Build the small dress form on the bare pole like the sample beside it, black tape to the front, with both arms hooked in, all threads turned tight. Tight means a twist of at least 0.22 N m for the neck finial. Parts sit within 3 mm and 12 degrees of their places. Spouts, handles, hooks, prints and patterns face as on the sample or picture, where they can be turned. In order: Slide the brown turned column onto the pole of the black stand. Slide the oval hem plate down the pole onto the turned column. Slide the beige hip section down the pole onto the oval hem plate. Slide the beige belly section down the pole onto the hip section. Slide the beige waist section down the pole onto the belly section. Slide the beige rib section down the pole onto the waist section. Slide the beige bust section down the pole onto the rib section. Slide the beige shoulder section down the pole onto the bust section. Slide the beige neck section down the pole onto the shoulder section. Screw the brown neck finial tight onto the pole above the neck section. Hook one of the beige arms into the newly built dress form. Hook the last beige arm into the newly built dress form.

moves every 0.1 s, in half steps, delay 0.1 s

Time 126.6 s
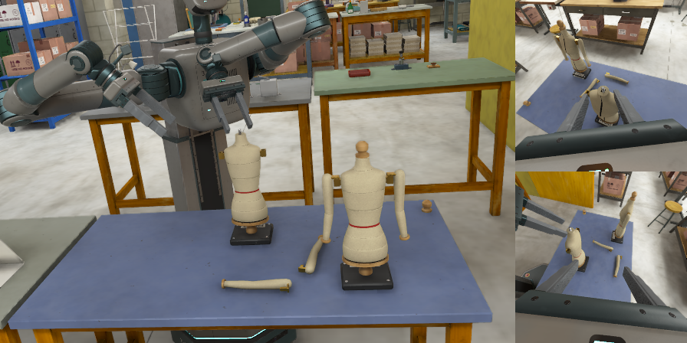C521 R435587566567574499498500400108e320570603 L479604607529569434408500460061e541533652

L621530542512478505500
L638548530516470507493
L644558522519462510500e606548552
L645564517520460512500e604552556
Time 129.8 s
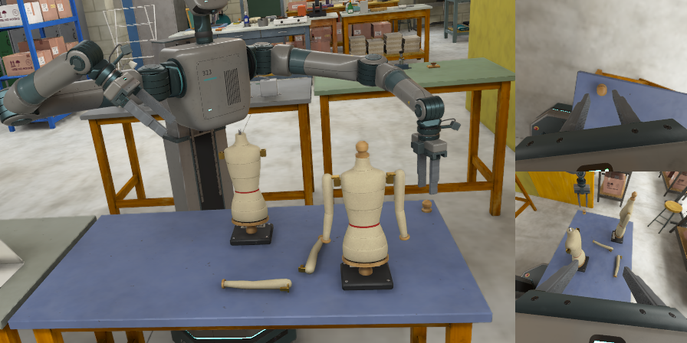C521 R435587566567574499498500400108e320570604 L622675619500600500525500403054e596588698

hold
L500498503
L500510503
L500530503
L500552503
L498570501
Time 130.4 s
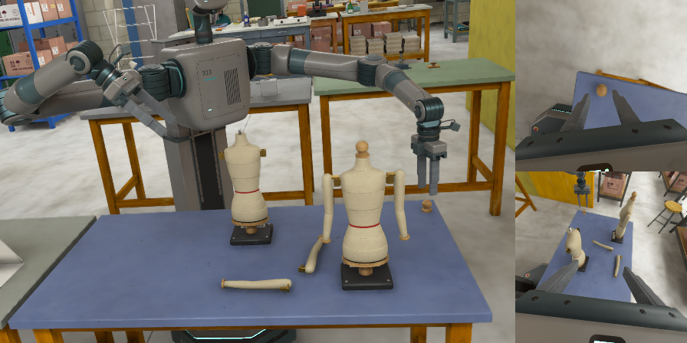C521 R435587566567574499498500400108e320570604 L622676619500600500525500403054e596589698

L500572503
L500562503
L500542503
L498524501
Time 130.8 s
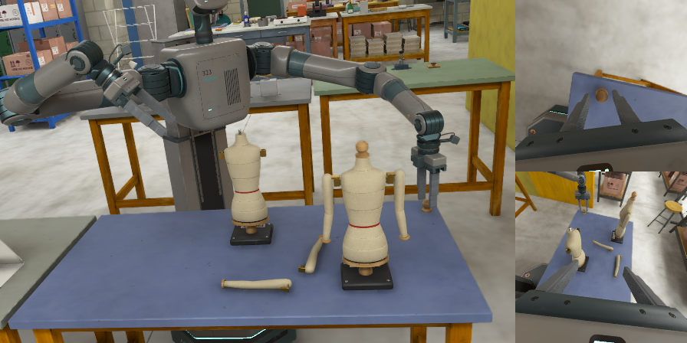C521 R435587566567574499498500400108e320570604 L622687619500600500525500403054e594595695

hold
hold
L501498502500500500460
L500498503500500500460
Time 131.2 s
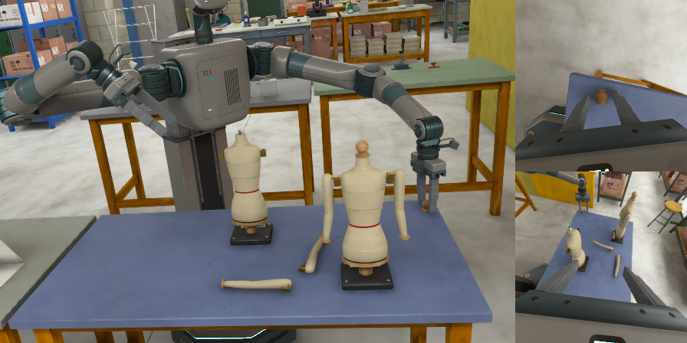C521 R435587566567574499498500400108e320570604 L622690618500600500525500403054e593597695

L500498503500500500467
hold
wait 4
L500474503
L497446503
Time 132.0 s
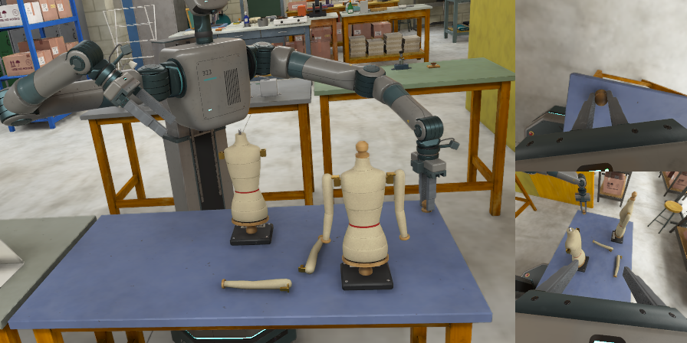C521 R435587566567574499498500400108e320570604 L622690618500600500525500403027e593597695

L487406500
L470378499
L444358495498504501500
L415354493500506503500
